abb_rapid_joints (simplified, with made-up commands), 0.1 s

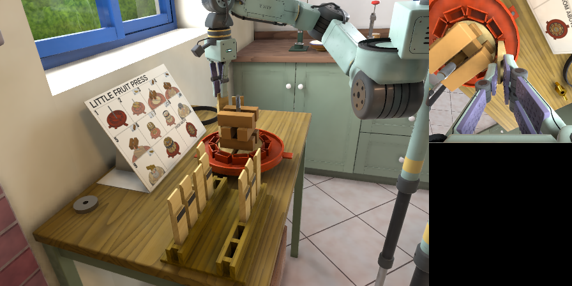R joints 71 105 -68 112 -68 103 -8, 635 -88 986, 2 0 -100, 81 -59 1, 7. Torso joints 608. Base. Camera 329 721 1259, 35 -82 -46, -93 -36 -7
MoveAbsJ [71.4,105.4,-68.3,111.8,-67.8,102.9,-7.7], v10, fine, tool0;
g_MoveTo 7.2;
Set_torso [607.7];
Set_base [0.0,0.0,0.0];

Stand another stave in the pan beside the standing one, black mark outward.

MoveAbsJ [71.6,104.5,-69.4,112.9,-68.9,101.9,-7.5], v60, fine, tool0;
g_MoveTo 0.4;
